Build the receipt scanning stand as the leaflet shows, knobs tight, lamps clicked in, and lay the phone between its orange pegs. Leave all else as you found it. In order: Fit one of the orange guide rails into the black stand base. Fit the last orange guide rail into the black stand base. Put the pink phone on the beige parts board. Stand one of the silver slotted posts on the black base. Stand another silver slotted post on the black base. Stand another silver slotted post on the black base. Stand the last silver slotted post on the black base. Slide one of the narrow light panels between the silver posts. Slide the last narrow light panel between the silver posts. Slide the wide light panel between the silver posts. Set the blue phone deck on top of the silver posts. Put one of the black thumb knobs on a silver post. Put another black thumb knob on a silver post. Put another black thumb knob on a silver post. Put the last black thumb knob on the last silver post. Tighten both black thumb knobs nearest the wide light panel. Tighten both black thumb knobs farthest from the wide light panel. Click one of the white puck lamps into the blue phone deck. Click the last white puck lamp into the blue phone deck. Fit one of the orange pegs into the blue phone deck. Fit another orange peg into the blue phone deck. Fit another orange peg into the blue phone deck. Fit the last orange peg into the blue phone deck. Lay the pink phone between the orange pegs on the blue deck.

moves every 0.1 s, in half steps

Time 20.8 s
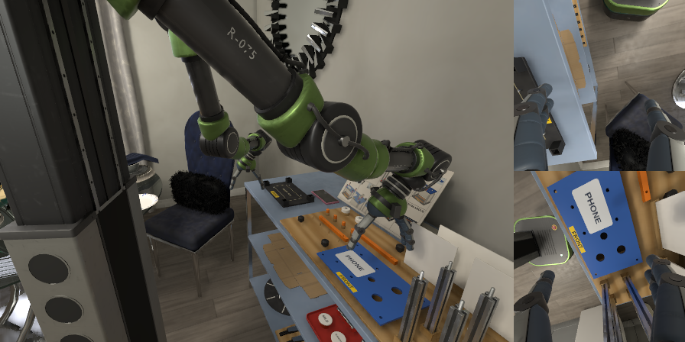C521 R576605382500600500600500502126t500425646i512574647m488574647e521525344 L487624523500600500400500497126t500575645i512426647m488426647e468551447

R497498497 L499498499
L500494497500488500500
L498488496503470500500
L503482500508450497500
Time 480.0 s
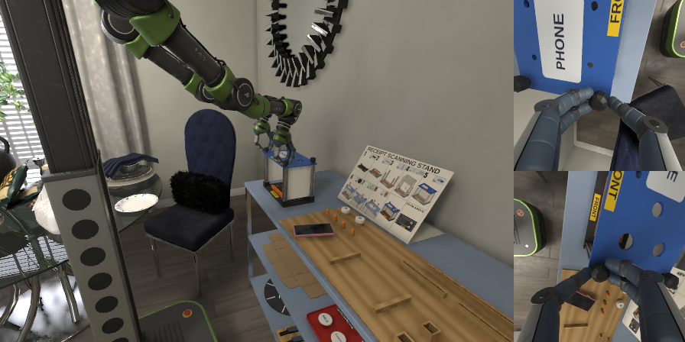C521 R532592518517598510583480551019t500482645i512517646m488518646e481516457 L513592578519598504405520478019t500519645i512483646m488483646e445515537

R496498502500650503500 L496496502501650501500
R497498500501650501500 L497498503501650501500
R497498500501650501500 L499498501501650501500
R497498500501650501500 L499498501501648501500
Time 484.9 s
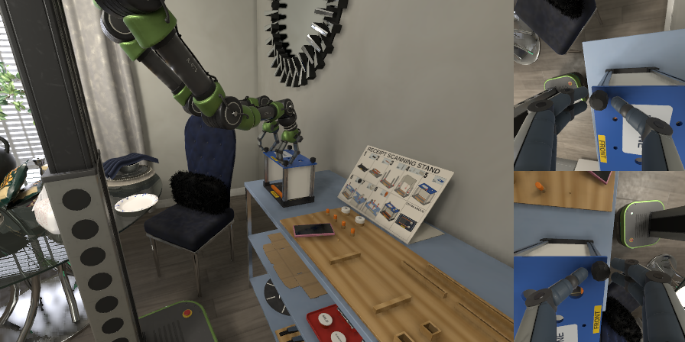C521 R533592519483598491413481454032t500475645i512524647m488524646e471528449 L514592578481598497597519516033t500526646i512476647m488475647e433528531

hold
hold
hold
Rt500503500i500496500m500496500 Lt500495500i500505500m500505500
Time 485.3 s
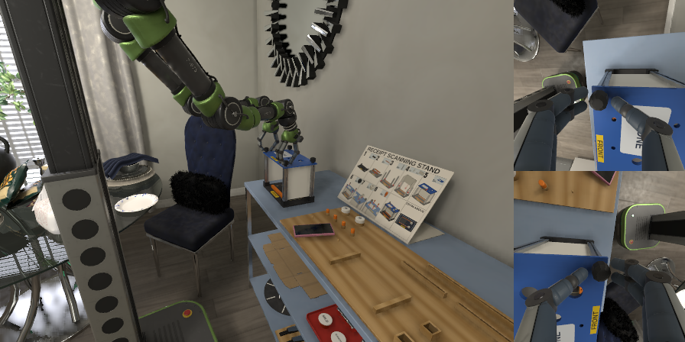C521 R533592519484598491414481452032t500475645i512524647m488524646e471529449 L514592578482598497597519518033t500525646i512476647m488475647e433529531

Rt500504500i500495500 Lt500494500i500506500m500506500
Rt500504500i500495500m500496500 Lt500494500i500506500m500506500
Rt500504500i500495500m500496500 Lt500494500i500506500m500506500
Rt500504500i500495500m500496500 Lt500494500i500506500m500506500
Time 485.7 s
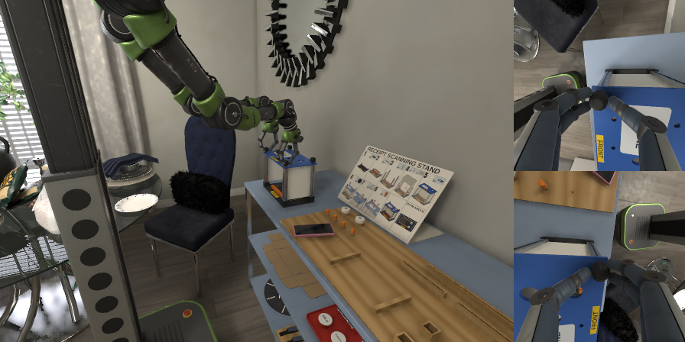C521 R533592519484598491414481452022t500480645i512519647m488519646e471529449 L514592578482598497597519517020t500519646i512482647m488482647e433529531

Rt500504500i500499500m500495500 Lt500498499i500502499m500502499
Rt500499500i500499499m500499500 Lt500496498i500504498m500504498
Rt500503499i500496499m500498499 Lt500492496i500506497m500506497
Rt500506498i500493498m500496498 Lt500490496i500508497m500507497
Ri500495498
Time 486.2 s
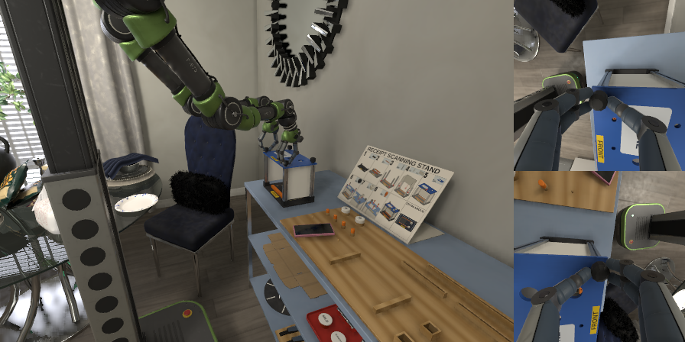C521 R533592519484598491414481452019t500481645i512518647m488518646e471529449 L514592578482598497597519517018t500518645i512483647m488483647e433529531

Ri500495499m500496499
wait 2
R498498496500522500500i500494498m500495499 L498496496500520500500
R498498496500548500500t500506498 L498496496500546500500
R498498493500584500500 L497496494501584501500
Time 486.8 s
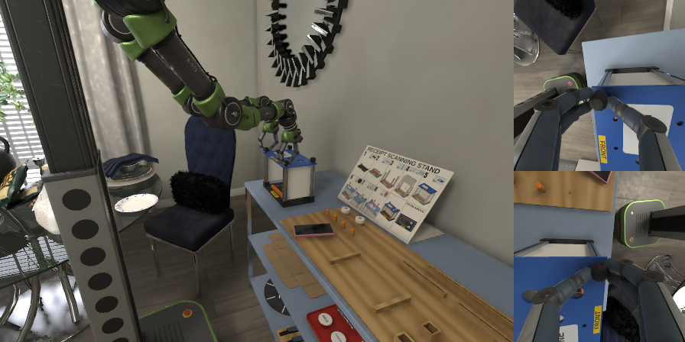C521 R533592519483598492411481460018t500482645i512517647m488517646e471528449 L514592578481598498598519510018t500518645i512483647m488483646e433529531

R498498493500614500500 L497498494501614501500
R497498492500634500500t500507498m500495498 L497496492500634500500
R498498493500644500500i500494498m500494498 L497496492500644500500
R498498493499648499500t500508497 L496496493497648500500
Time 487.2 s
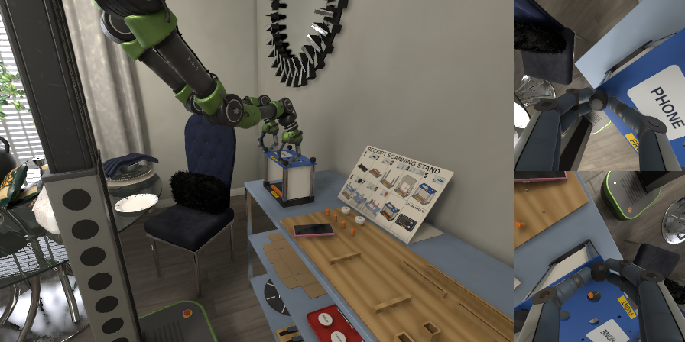C521 R533592518481598504404480521018t500482645i512517646m488517646e472526452 L514592577483598511584520450018t500518645i512483647m488483646e435526534

R497498492499650499500i500493498 L496496493497650500500
R496498493499650499500 L494496495497648500500
R496498493499650499500 L494496495497648500500
R494498495499650499500 L493496496499648501500
